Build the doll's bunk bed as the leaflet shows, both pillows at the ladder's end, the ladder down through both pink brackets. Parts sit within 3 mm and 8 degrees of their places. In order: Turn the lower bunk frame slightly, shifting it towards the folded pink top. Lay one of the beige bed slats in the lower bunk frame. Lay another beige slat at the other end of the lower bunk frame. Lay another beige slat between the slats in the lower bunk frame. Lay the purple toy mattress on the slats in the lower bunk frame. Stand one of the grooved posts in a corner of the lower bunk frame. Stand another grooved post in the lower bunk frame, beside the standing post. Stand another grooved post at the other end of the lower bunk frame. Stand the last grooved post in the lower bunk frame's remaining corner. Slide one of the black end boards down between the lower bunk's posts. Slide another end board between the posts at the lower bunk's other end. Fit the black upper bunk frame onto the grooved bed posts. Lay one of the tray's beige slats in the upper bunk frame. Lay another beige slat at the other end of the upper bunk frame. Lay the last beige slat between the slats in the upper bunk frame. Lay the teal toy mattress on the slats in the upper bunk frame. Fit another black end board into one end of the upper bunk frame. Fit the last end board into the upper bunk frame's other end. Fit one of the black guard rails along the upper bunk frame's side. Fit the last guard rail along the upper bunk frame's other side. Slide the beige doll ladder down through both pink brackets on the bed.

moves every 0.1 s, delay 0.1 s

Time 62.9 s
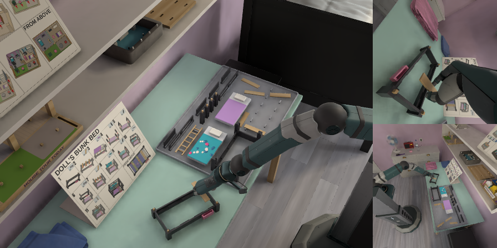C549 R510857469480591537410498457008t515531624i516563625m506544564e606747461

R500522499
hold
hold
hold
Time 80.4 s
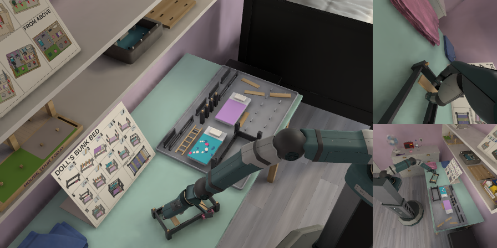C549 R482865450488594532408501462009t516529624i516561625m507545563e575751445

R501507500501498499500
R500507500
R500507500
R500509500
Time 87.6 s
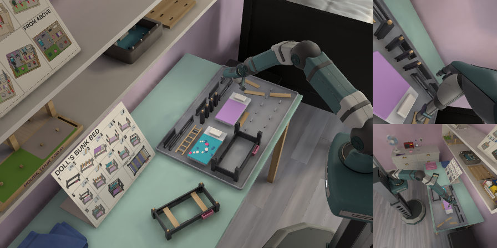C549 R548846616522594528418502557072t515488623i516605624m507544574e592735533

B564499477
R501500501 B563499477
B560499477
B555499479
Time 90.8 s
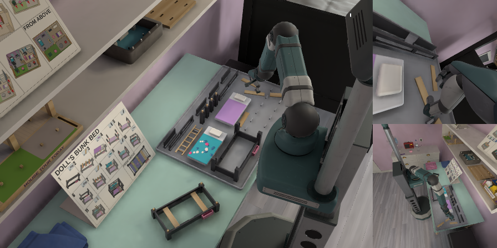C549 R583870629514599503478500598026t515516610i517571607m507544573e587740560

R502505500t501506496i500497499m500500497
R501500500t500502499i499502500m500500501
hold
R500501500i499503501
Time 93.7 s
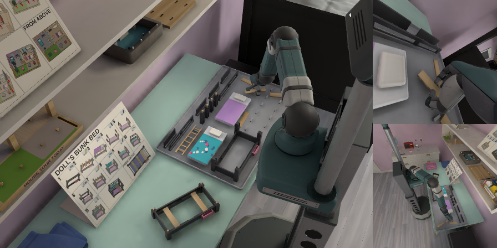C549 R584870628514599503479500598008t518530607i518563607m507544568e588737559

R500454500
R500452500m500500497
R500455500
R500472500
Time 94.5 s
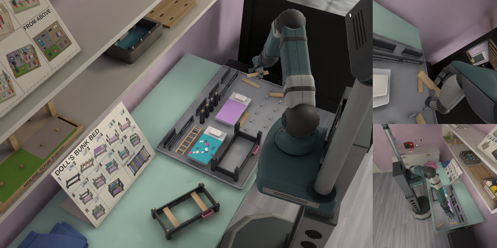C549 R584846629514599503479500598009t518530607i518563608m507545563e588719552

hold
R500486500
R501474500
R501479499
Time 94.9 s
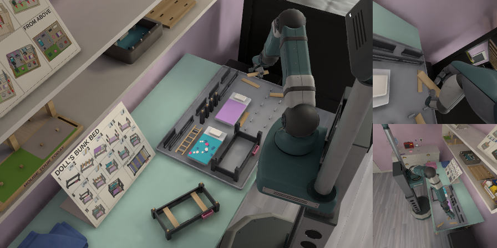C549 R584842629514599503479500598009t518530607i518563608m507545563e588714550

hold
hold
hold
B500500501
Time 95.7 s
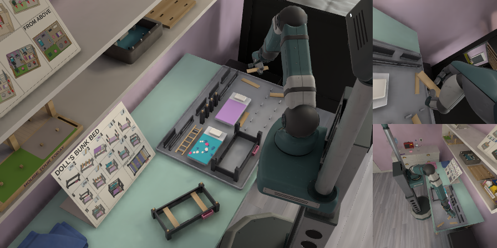C549 R580838628514599503477500597009t518530607i518563608m507545563e586713549

B500500537
B500500544
R499499499 B500500551
B500500558
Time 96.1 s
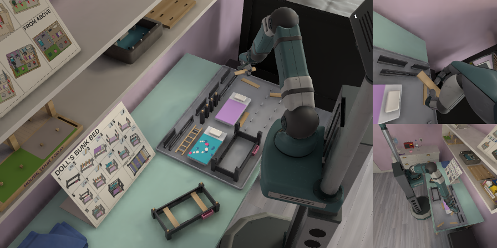C549 R562838624513599505465500594009t518530607i518563608m507545563e576713545

B500500564
Rt499504498i501493497 B500500569
B500500573
R499500500500500500500 B500500577
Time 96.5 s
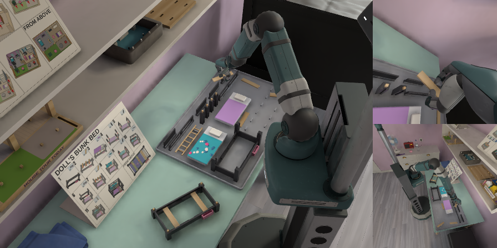C549 R533838613512599507448500585009t518530607i518562608m507545563e561713538

B500500580
B500500582
B500500583
B500500583
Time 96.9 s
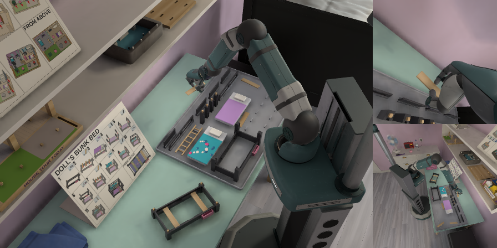C549 R500838591510599510429500570009t518530607i518562608m507545563e546713526

B500500583
B500500581
B500500578
B500500575
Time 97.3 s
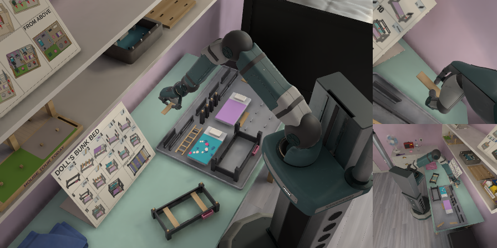C549 R474838562507599512414500550009t518530607i518562608m507545563e535713510

B500500572
B500500567
B500500561
R500500500 B500500554
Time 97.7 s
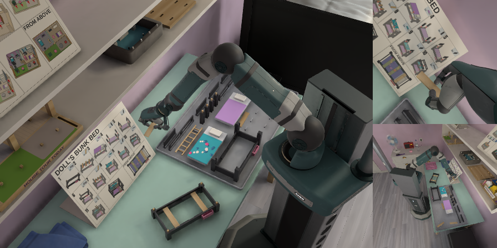C549 R458838533504599513405500531009t518530607i518562608m507545563e528713495

B500500547
R500500500 B500500540
B500500533
R501500500 B500500525
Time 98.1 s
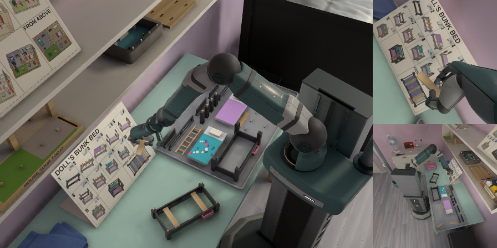C549 R451838513502599514402500518009t518530607i518562608m507545563e526713485

R501500501 B500500517
hold
B496500503
B486500505
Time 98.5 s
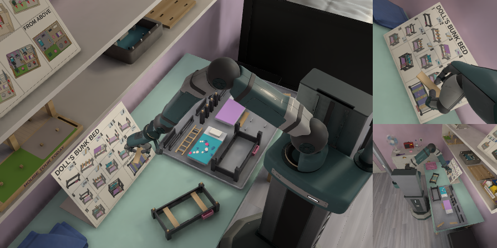C549 R450838506502599514401500514009t518530607i518562608m507545563e526713483

B473500510
B461500514
R501499502 B452499518
B444499522
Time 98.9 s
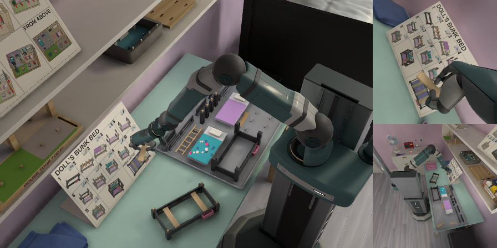C549 R457838511502599514401500511009t518530607i518562608m507545563e536713492

R500500499 B439499522
B436499523
B436499524
B440499523
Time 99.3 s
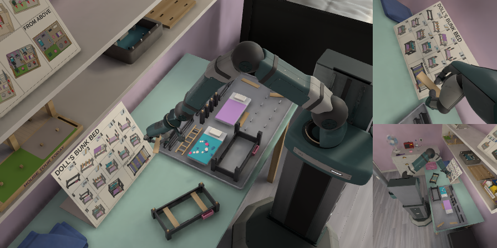C549 R472838522500599514400500504009t518530607i518562608m507545563e552713508

B446499521
B453499518
R500500500 B463499514
B475500509
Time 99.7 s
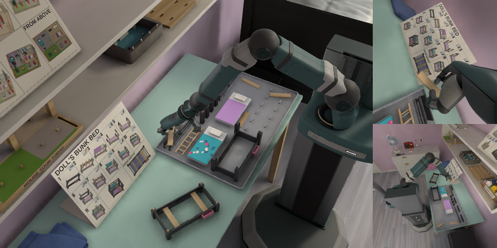C549 R483838531500599514400500498009t518530607i518562608m507545563e563713521

B488500503
hold
hold
hold
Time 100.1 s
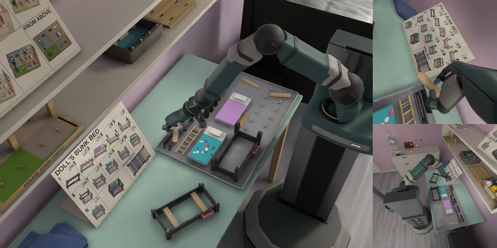C549 R486838533500599514400500496009t518530607i518562608m507545563e565713523

hold
R503506480501495500500
R506512460502490499500
R507514453502489499500
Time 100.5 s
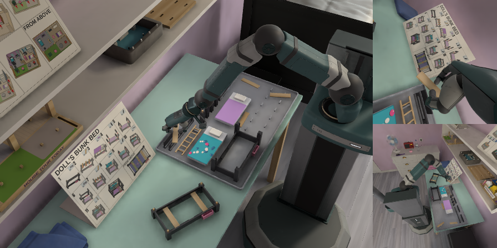C549 R487840527499599515400500491009t518530607i518562608m507545563e564714519

R507514453502489499500
R508515453502488499500
R507515451502488500500
R507514451502488500500
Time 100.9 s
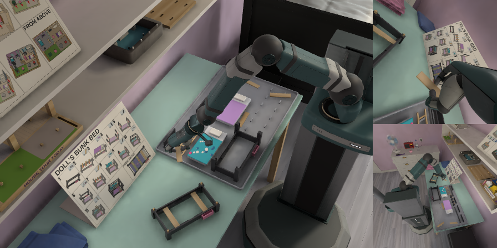C549 R489846508498598518403502474009t518530607i518562608m507545563e561717509

R507514452502488500500
R508514451501488500500
R508514450501488499500
R508514451502488499500
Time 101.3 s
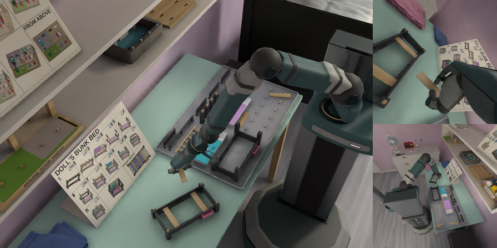C549 R492853487495598520410504457009t518530607i518562608m507545563e560722498

R508514451502488500500
R507515452501489500500
R507517456501490500500
R505521470501493501500
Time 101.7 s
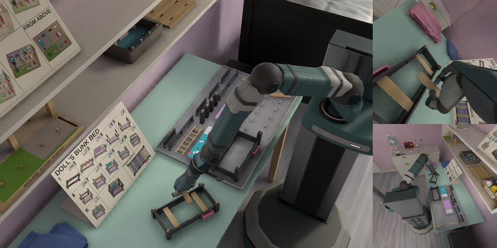C549 R494859467492597521418506442009t518530607i518562608m507545563e560729487

R503524484500496501500
R502516493
hold
R501500499500500500500
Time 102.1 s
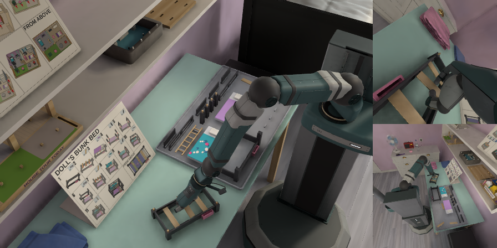C549 R495867461490597522422506438009t518530607i518562608m507545563e559735484

R501500499
hold
R499502499499502499500
R499503499499503498500t498504497
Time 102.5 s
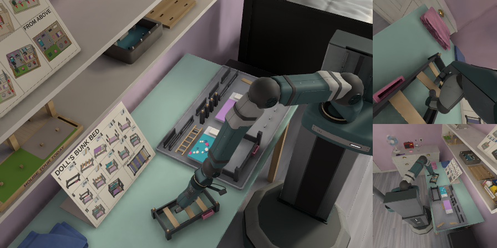C549 R496867461490597521422506438009t518530607i518562608m507545563e559735484

R500502500499502498500
hold
hold
hold
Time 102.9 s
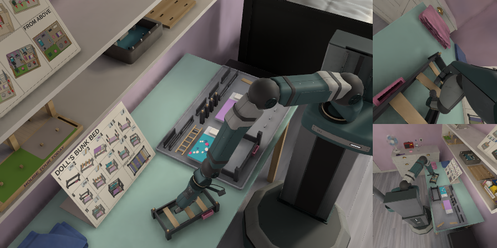C549 R496868461493598521420507440009t516530607i518563608m507545563e559735484

R500500500498503501500
R500500500496504501500
R500500500497503501500
hold
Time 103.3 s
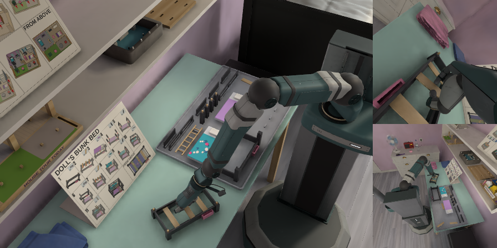C549 R496868460492598518418504443009t516530607i518563608m507545563e559736484

hold
R500496500499501500500
R500494500498502500500
R500497500498502500500
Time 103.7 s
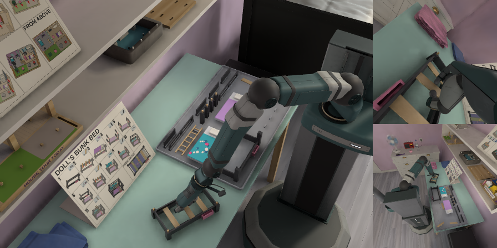C549 R495867460492598516417503445009t516530607i518563608m507545563e559734484

R500502500
R500505500
R500506500
R500506500500500500500
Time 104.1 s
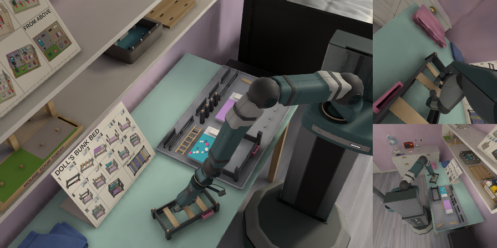C549 R495868460493599515416502446009t516530607i518563608m507545563e559736484

R500506500
R500507500
R500508500t501504498
R500508500
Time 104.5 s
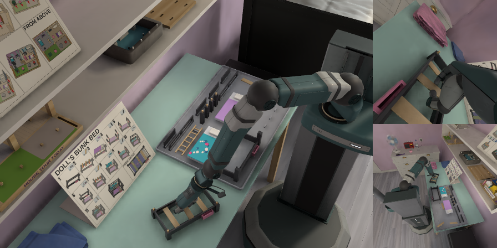C549 R495871460493599515416502446009t516530607i518563608m507545563e558739484

R500507500
R501505499
hold
hold
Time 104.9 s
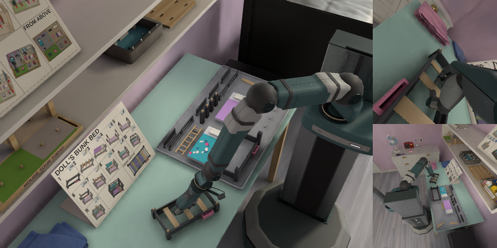C549 R495873460493599515416502446009t516530607i518562608m507545563e558740484

Rt500503498i501495498
Rt500501499i500498499
Rt500499500i500501500
Rt500496501i500503500
Rt500494501i500505500
Rt500494500i499507500m500499505
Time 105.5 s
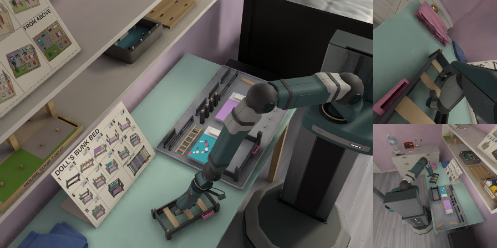C549 R496873460493599515416502446012t516528607i518564608m507545563e558741484

R499499501t500498499i499504500m500498507
Rt501500499m500498508
R500497500m499500506
R500487500m499501504
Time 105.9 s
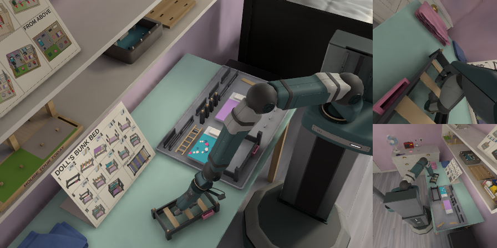C549 R496873460493599515416502446017t516524607i517569608m507543570e558740484

R500474500m500501503
R500462500
R500456500
R500453500
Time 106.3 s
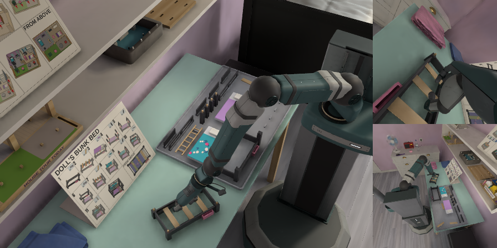C549 R495860460492599515416502446017t517524607i517569608m506544574e561727485

R500456500
R500472500
hold
hold
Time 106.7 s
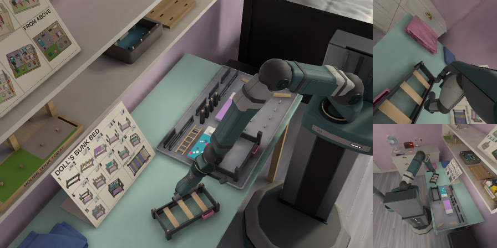C549 R496845460492599515416502446017t517524607i517569608m507544574e566718487

hold
hold
Rt501498504i500504506m499500505
Rt501489513i500515515m499501520
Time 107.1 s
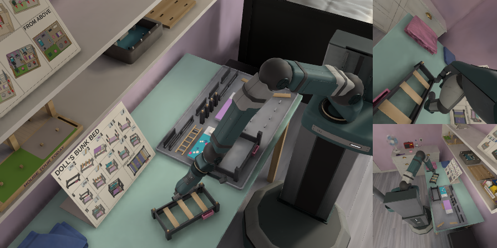C549 R496846460493599515416502446017t517524607i517569608m506544574e565718487

Rt501476517i501528516m498522541
Rt499471513i503530509m498555545
Rt500474504i505520502m499554530
Rt497486499m500540510
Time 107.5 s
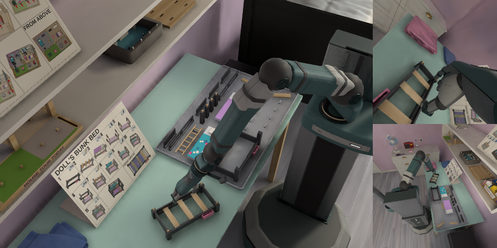C549 R496846460493599515416502446076t517498625i518601625m504576623e565718487

Rt498493498i502502500m500519500
hold
hold
hold
